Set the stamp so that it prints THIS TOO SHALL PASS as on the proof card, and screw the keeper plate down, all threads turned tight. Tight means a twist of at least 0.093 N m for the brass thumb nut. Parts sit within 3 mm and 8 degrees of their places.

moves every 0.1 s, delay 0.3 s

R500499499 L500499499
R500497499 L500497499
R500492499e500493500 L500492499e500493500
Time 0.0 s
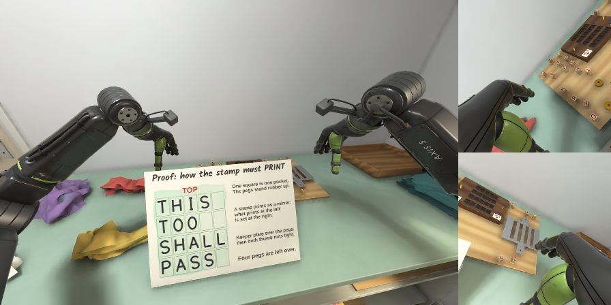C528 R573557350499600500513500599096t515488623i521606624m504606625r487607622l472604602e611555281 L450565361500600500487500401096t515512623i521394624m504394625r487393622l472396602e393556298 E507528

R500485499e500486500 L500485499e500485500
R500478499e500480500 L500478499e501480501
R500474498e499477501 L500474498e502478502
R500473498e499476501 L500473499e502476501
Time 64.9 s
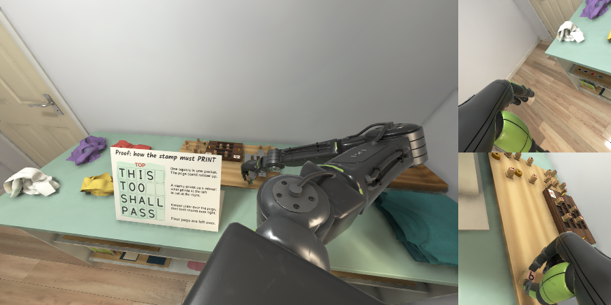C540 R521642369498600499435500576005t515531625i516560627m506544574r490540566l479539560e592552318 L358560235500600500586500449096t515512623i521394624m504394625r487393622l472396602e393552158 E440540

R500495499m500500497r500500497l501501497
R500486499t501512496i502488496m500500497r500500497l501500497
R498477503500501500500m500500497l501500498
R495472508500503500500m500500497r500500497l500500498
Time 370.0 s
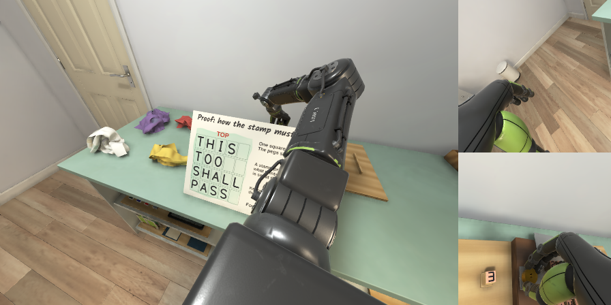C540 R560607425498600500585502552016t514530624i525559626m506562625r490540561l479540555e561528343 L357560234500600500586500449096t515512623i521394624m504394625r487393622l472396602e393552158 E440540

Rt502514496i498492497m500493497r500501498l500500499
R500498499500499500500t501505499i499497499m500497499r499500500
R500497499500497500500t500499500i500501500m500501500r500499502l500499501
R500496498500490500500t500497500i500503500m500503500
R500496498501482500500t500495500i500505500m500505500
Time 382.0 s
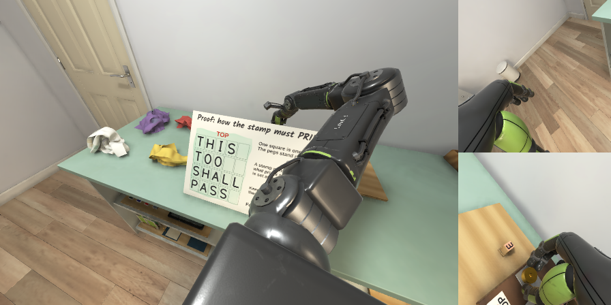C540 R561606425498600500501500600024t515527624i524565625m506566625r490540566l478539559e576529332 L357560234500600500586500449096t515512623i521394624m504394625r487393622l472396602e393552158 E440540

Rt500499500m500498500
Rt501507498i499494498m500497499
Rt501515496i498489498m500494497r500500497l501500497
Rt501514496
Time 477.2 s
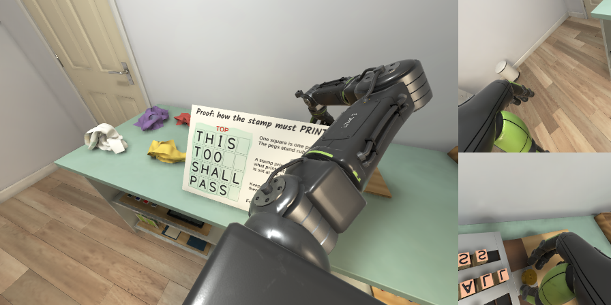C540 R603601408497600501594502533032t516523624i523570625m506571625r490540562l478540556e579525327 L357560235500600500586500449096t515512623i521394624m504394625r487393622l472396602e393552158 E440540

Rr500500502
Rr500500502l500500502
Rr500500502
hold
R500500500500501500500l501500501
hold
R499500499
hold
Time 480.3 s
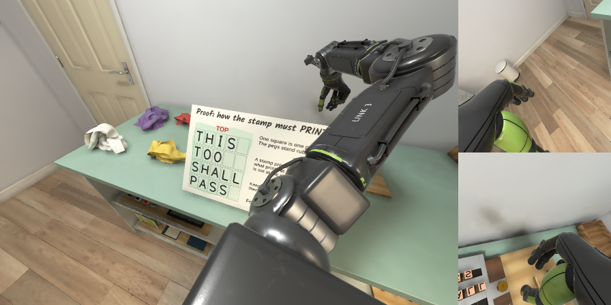C540 R603569408497600501594502533032t515523624i523570625m506571625r490540566l479539560e577516322 L357560235500600500586500449096t515512623i521394624m504394625r487393622l472396602e393552158 E440540

done
